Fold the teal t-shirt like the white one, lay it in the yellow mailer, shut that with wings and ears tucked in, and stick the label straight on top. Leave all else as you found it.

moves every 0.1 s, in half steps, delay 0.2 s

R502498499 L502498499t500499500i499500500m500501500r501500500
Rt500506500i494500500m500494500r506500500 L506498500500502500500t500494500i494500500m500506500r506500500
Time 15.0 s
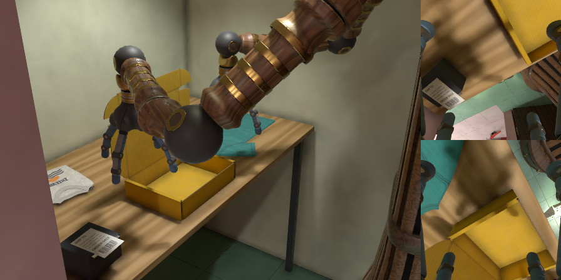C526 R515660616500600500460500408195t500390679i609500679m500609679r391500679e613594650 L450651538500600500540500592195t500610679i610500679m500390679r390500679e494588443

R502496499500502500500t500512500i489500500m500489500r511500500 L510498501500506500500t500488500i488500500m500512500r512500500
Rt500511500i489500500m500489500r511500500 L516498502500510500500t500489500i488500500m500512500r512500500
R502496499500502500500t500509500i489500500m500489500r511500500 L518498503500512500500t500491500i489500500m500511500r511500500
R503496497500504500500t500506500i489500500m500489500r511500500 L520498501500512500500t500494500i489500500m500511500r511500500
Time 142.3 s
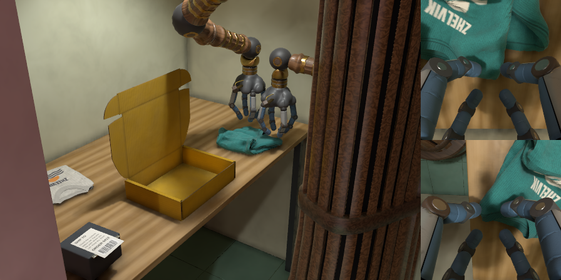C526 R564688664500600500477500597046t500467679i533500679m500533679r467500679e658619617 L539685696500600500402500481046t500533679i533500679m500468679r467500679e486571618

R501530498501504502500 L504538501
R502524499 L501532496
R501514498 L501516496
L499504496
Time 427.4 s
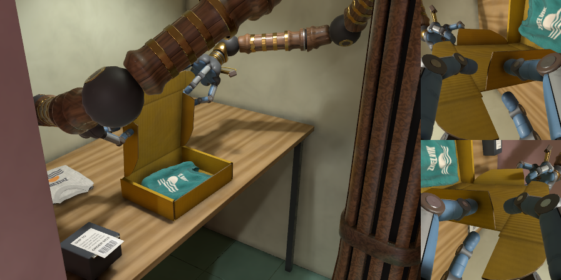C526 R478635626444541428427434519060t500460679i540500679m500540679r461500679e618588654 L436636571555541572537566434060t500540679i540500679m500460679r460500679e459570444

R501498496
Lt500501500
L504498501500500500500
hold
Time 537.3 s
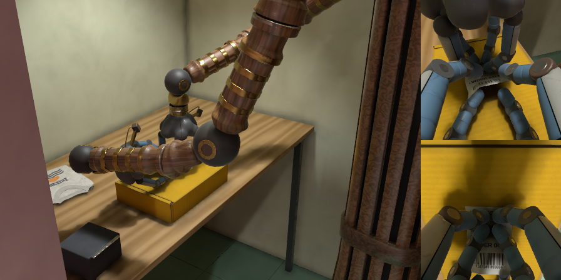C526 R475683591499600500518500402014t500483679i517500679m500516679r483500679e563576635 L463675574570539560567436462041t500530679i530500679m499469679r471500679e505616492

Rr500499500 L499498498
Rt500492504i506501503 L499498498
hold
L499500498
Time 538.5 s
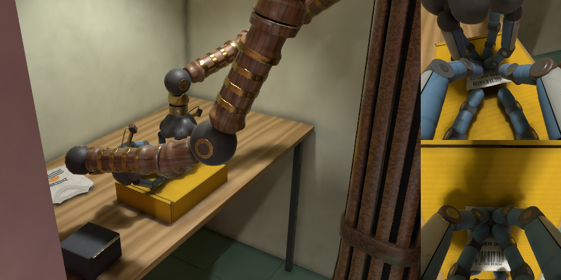C526 R475683591499600500518500402015t500482679i517500679m500517679r483500679e563576635 L461675573570539560567437462040t500530679i530500679m500470679r471500679e503616492

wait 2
Rt500495502 L501498498
Rt500496502m500499500 L497498495
Ri504500502 L493498494
L492498492
L491498489
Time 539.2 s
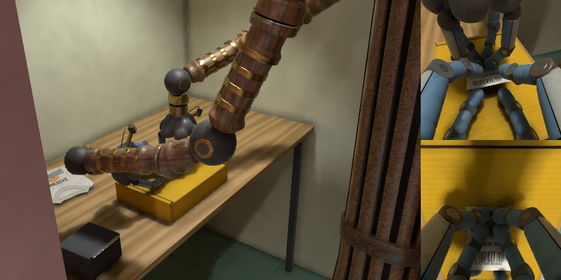C526 R475683591499600500518500402015t500482679i517501679m500517679r483500679e563576635 L460675572570539560567437462040t500530679i530500679m500470679r471500679e503616491

L491498487
Rt500497501 L490498485
Ri504499502 L490496483
L491492481500498500500
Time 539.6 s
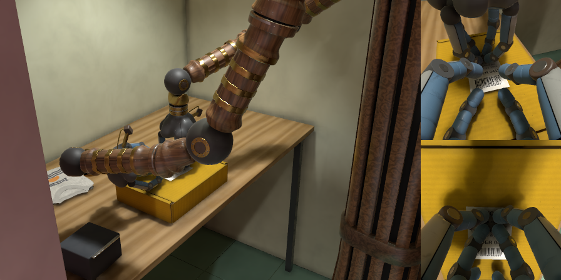C526 R475683591499600500518500402014t500483679i517501679m500517679r483500679e563576635 L457675569570539560567436462040t500530679i530500679m500470679r471500679e501615491

L492486477498494501500
Ri504499502 L493476473498490501500
Rt500498501 L494470469498486501500t500503500i503500500m500497500r497500500
L494468467498484501500t500509500i509500500m500491500r491500500
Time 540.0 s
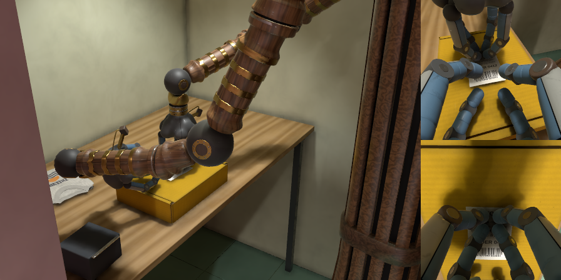C526 R475683591499600500518500402014t500482679i517501679m500516679r483500679e563576635 L455673565568540562569437465040t500530679i530500679m500470679r471500679e502615489

Rm500501500 L496468468497482503500t500514500i514500500m500486500r486500500
Ri504498502 L497468464495480503500t500517500i517500500m500483500r482500500
Rt500499501 L501468459496480501500t500517500i518500500m500482500r481500500
L504466454496478501500
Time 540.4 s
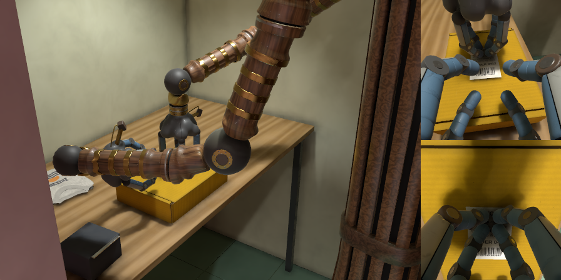C526 R475683591499600500518500402015t500482679i517501679m500517679r483500679e563576635 L453666557557544570575437478065t500543679i542500679m500458679r459500678e514620486

L507466452493474502500
L509468453493474502500
L508472457496478501500
Rt500499501 L507478469496484501500
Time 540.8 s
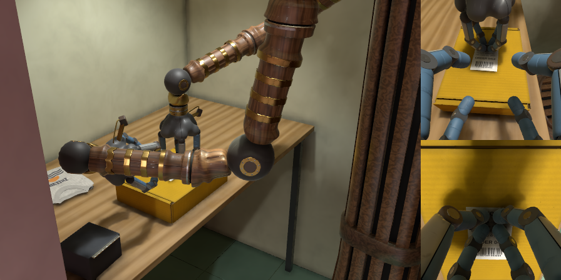C526 R475683591499600500518500402015t500483679i517501679m500517679r483500679e563576635 L453659548544548576578438494089t500554679i554500679m500446679r446500678e525622485

R504510499498500499500m500499500 L506484479498488501500
R504512499i504497502
hold
hold
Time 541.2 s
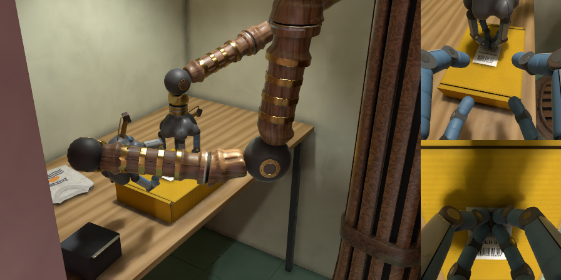C526 R475683591499600500518500402014t500483679i517501679m500517679r483500679e563576635 L454655541533550580579439505089t500554679i554500679m500446679r445500678e534624486

Ri503496501m500501500
hold
R505508497 L502498499
R505506497
R505502497i503499502
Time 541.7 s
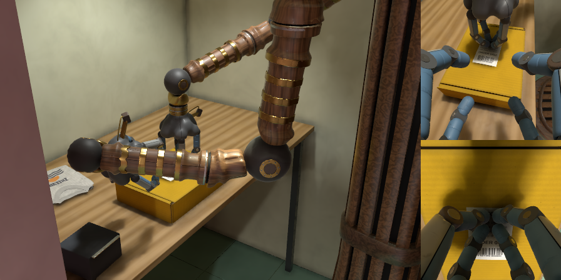C526 R475683591499600500518500402013t500484679i517499679m500517679r483500679e563576635 L453656541534550580579439505089t500554679i554500679m500446679r445500678e534624486

R505498497
R505494497i502500501
R505490497i501501501
R501486496t500501499i499502499
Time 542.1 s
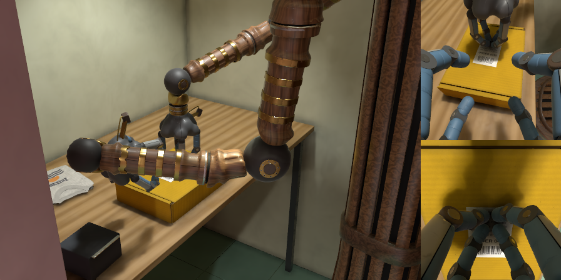C526 R475683591499600500518500402015t500482680i519497680m500517679r483500679e563576636 L453656541534550580579439505089t500554679i554500679m500446679r445500678e534624486

R500486494i498502499
hold
Ri498501499
hold
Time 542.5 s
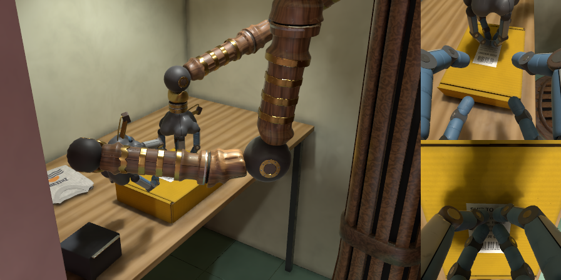C526 R475680590499600499518499402014t500483679i518499679m500517679r483500679e563576636 L453655541534550580579439505089t500554679i554500679m500446679r445500678e534624486

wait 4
R504498501
hold
hold
hold
R496498491
R487498480
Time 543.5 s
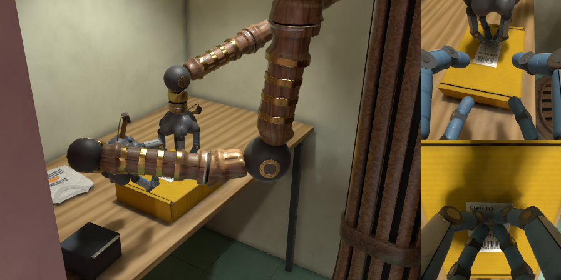C526 R475680590499600499518499402014t500483679i517500679m500517679r483500679e563576636 L453655541534550580579439505089t500554679i554500679m500446679r445500678e534624486

R477498469
R473498463
R474498466
R481498472
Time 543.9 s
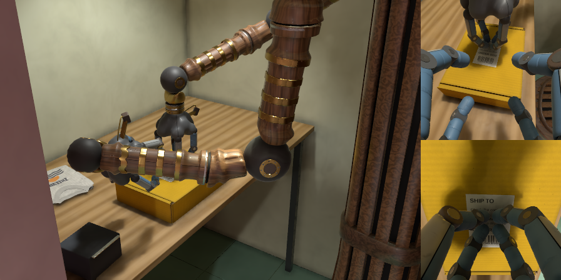C526 R472680586500600499518499402014t500483679i517500679m500517679r483500679e559576632 L453655541534550580579439505089t500554679i554500679m500446679r445500678e534624486

R490500483
R496506491
R501508496
R501506496
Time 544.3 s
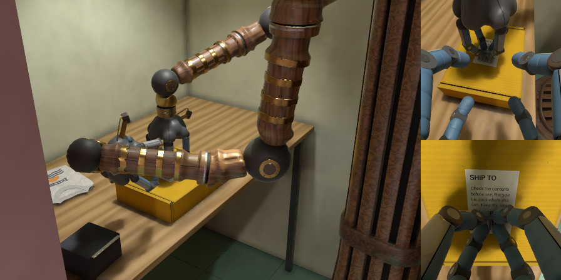C526 R466681580500600499518499402014t500483679i517500679m500517679r483500679e554575626 L453656541534550580579439505089t500554679i554500679m500446679r445500678e534624486

hold
R502500499
hold
hold
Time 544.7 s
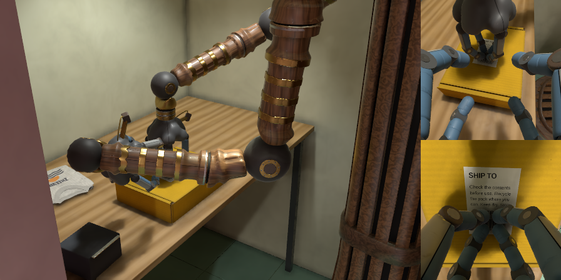C526 R466682579500600499518499402014t500483679i517500679m500517679r483500679e554576625 L453656541534550580579439505089t500554679i554500679m500446679r445500678e534624486

hold
R502502499
R502504499
R504504501
R504502501
R504504501
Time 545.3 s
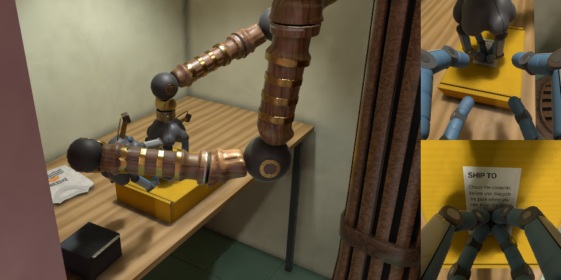C526 R466683579500600499518499402014t500483679i517500679m500517679r483500679e554576625 L453656541534550580579439505089t500554679i554500679m500446679r445500678e534624486

hold
R502506499r500501500
Rm500499500
Rt500499501i500500501
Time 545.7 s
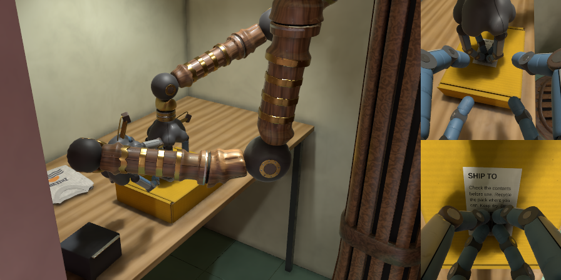C526 R466683579499600499518499402013t500484678i517500678m500517679r483500679e554576624 L453655541534550580579439505089t500554679i554500679m500446679r445500678e534624486

hold
Rt500498501 L502498501
hold
Ri501500501
R504506501m500501500
hold
Ri502500501r500499500
Rt500495501i505500501m500503500r497499500
Ri506500501
R504504501t500494501
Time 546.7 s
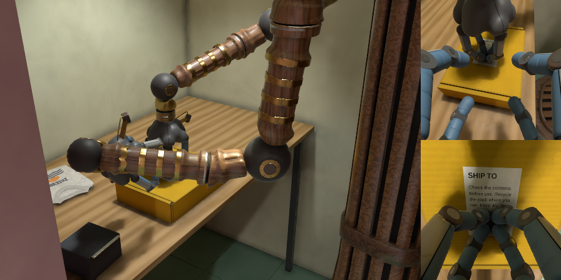C526 R466683579500600499518499402015t500483678i517500678m500518678r482500678e554576624 L453656541534550580579439505089t500554679i554500679m500446679r445500678e534624486

Rt500494502i506500502r497500501
Rt500492502i508501502m500505501r494500501
R504504501t500492503i509501502m500505501
Rt500491503i510501502m500507501r493500501
Rt500490503i510500502m500507501r493500501
Ri509500502m500507501r493501501
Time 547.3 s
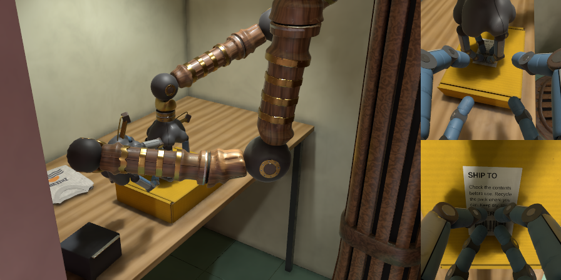C526 R466683579499600499518499402024t500478678i523500678m500522678r477500678e554576624 L453655541534550580579439505089t500554679i554500679m500446679r445500678e534624486

Rt500491503
Rt500489502i509500501m500506500r494501500
hold
Rt500488502i509500501m500506500r494500500
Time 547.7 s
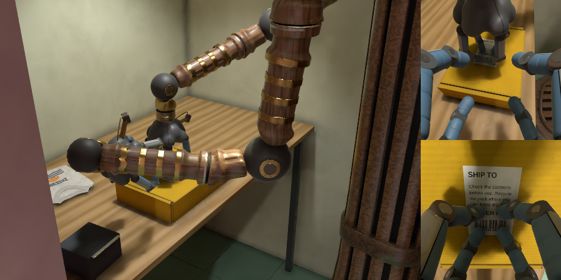C526 R466683579499600499518500402035t500474679i528500679m500528679r472500679e554576624 L453655541534550580579439505089t500554679i554500679m500446679r445500678e534624486

Rt500489502
Rt500488502i509500502m500505501r494499501
hold
R504504501t500489501i509500501m500506500r493499500
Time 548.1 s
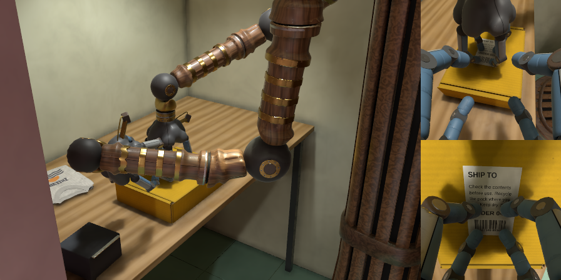C526 R466683579499600500518500402048t500466678i534500678m500533679r466500679e554576624 L453655541534550580579439505089t500554679i554500679m500446679r445500678e534624486

Rt500491501m500506500
Rt500491501i510499501m500508500r493500500
Rt500495501i504500501m500502500r499500500
Rt500507498i490500497m500489496r512500496
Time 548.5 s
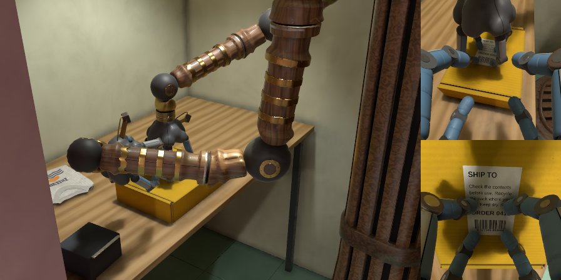C526 R466683579499600500518500402061t500458678i540500678m500539679r460500679e554576624 L453656541534550580579439505089t500554679i554500679m500446679r445500678e534624486

R505504504t500518494i475500491m500475490r526500490
Rt500527489i464500482m500465482r535500482
R504502501i472500485m500474486r527500486
R502500501t500486506i521500508m500522509r478500509
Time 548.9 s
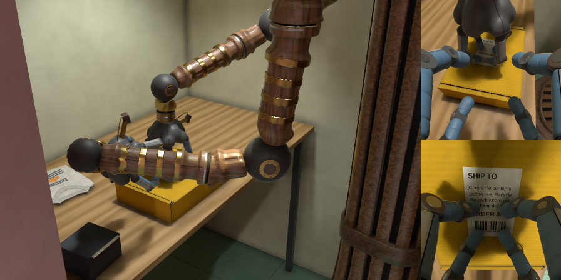C526 R466684579500600499518500402025t500473673i520500671m500519670r481500670e554577624 L453656541534550580579439505089t500554679i554500679m500446679r445500678e534624486

R502502499
hold
R503504503t500487505i513500504
Rt500490503i508500503m500508502r492501502
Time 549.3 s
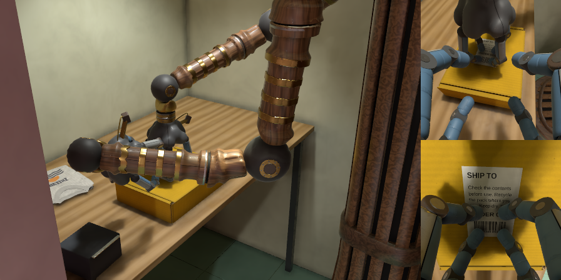C526 R466683579499600499518499402050t500466677i535500677m500535677r465499677e554576624 L454655541534550580579439505089t500554679i554500679m500446679r445500678e534624486

Rt500490503i508500503m500507502r493501502
R504508501t500490503i508500503m500507502r493501502
R506508502t500491503i509500503m500506502r494500502
R506506502t500492503m500506502r494500502
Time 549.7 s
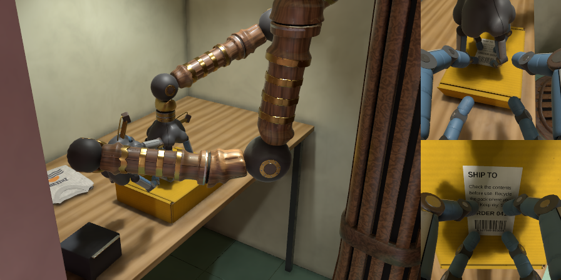C526 R466683579499600500518500402061t500460678i538500678m500540678r460500678e554576624 L453656541534550580579439505089t500554679i554500679m500446679r445500678e534624486

Ri508500502
Ri507500502
Rr497500501
R506506502t500495502m500502501r498500501
Rt500496502
Rm500501500r499500500
Rt500497501i503500501r500499500
Rm499500500r501500500
R504506501t500497501m500499500r502500500
R504502501i502500501m500498499r502500499
R506498502t500498500i501499501m500497499r503500499
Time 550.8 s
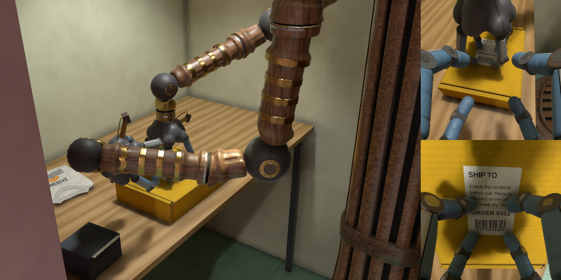C526 R466683579499600500518500402066t500457680i543500679m500543679r457500680e554576624 L453655541534550580579439505089t500554679i554500679m500446679r445500678e534624486

R505492504
R505486504t500500499i500499501m500499500r501500500
R510486509t500503499i497500499
R518490517
R522492525t500503500
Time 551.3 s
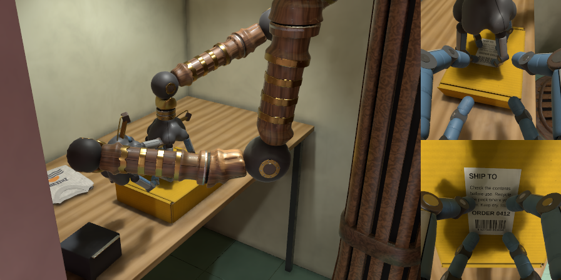C526 R466681580499600499518499402065t500456679i544499680m500541679r459500679e555576626 L453656541534550580579439505089t500554679i554500679m500446679r445500678e534624486

R523494529
R520500524
R516504517
R511506511
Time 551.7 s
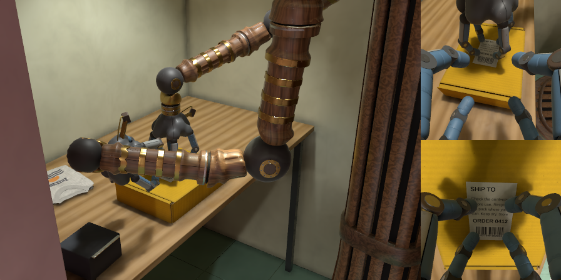C526 R471680585499600499518499402062t500459679i542499679m500541679r459500679e560577632 L453655541534550580579439505089t500554679i554500679m500446679r445500678e534624486

R509506511
R509506511
R509506507
R505502504
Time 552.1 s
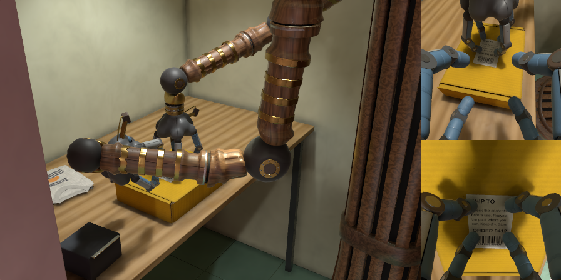C526 R472681588499600499518499402062t500459679i542499679m500541679r459500679e561577633 L453655541534550580579439505089t500554679i554500679m500446679r445500678e534624486

hold
hold
hold
R502502499
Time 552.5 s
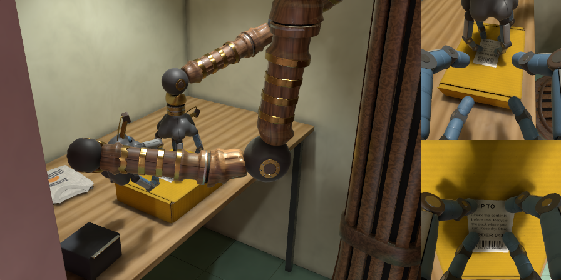C526 R473682589499600499518499402062t500459679i542499679m500541679r459500679e562578633 L453655541534550580579439505089t500554679i554500679m500446679r445500678e534624486

R502506499
R504506499
R504506501
R502508501i499501500
Rt500499500
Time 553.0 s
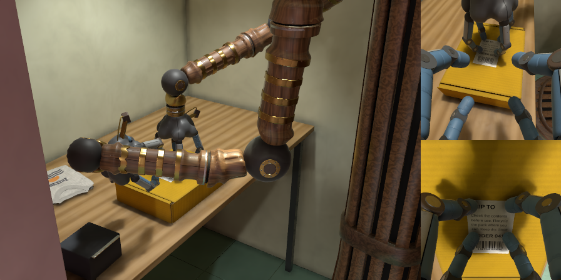C526 R473683589500600499518499402062t500460679i541500679m500541679r459500679e562578633 L453655541534550580579439505089t500554679i554500679m500446679r445500678e534624486

Ri499500500
R504508499
hold
Rt500499500i498500500
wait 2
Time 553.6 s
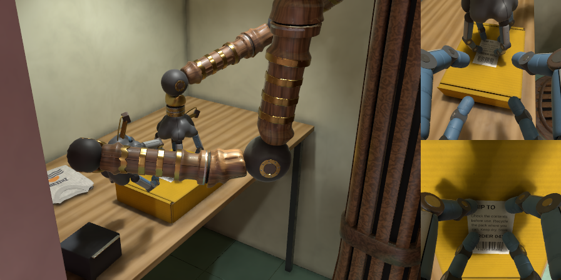C526 R473683589500600500518500402062t500460679i541500679m500541679r459500679e562578632 L453655541534550580579439505089t500554679i554500679m500446679r445500678e534624486

Rt500499501
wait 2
Rt500498501
Ri498501501
Rr499500500
hold
R502506499 Lt500506500i506500500m500494500r495500500
R504500501 L505496497498498499500t500512500i512500500m500488500r489500500
R504490501i500501500 L505494495t500516500i516500500m500484500r484500500
R506478502 L508490492500496500500t500515500i516500500m500484500r484500500
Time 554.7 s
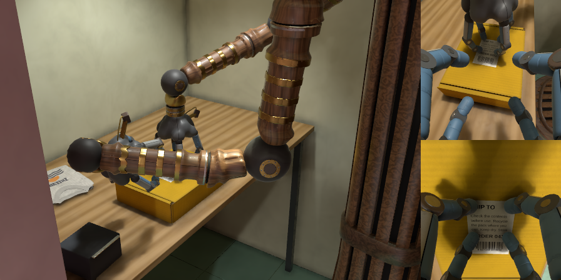C526 R473683589500600500518500402062t500459679i540500679m500541679r459500679e562578632 L454655541534550580579439506099t500560679i559500679m500441679r441500679e534624486

R506468502t500495500i506500500m500505500r495500500 L511488489500494500500
R508466502t500490499i512499500m500511500r490500500 L511488489500494500500
R511468505499502502500t500486499i517499500m500516500r485500500 L510488488499494502500
R517468507499506502500t500484500i519500500m500518500r482500500 L510488486499494502500
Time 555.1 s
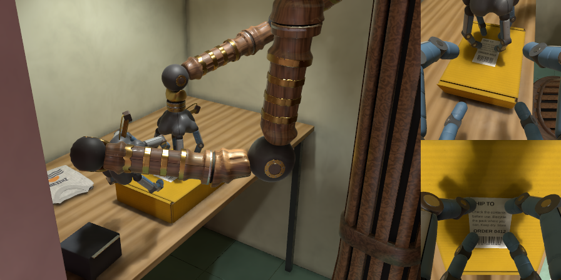C526 R473678589499600499518499402068t500456679i542501679m500543679r457500679e563577635 L455654539531550581578438508128t500574679i573500679m500426679r427500679e537624487

R525468513499510504500t500483500i519500500m500519500r481500500 L512488485498494499500
R536466520498514506500t500486500i515500500m500514500r485500500 L515486481498492499500
R547464523498518508500m500509500e556502545 L517484478498490499500
R555462527497522510500e568504548 L519484476500488500500
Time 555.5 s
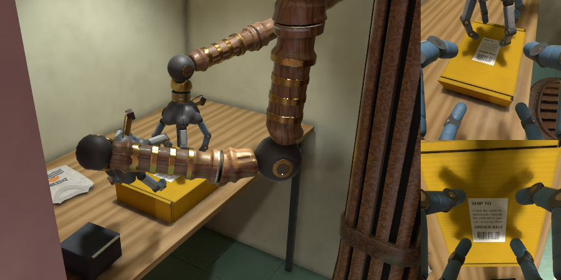C526 R477671591497600499512500401108t500436679i563500679m500563679r437500679e568576640 L456651536527551581578439513130t500575679i575500679m500425679r426500679e541624487

R559462533497526512500t500499500 L519484476499488502500e528500497
R563464534497528512500 L520484474498488501500
R563464534499530512500 L517482476498490501500
R563466534498530514500 L516484473498488499500
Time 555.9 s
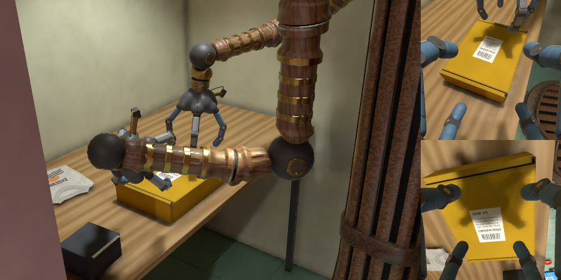C526 R490662599486599499492498400119t500430679i570500679m500569679r430500679e589579653 L460648530518553583577440522130t500575679i575500679m500425679r426500679e549624488

R563468534497528512500 L515486475498488499500
R559470533497526512500 L516486480498490499500
R552476529497524510500 L515488481500492500500
R546480523498520508500 L513490483500494500500
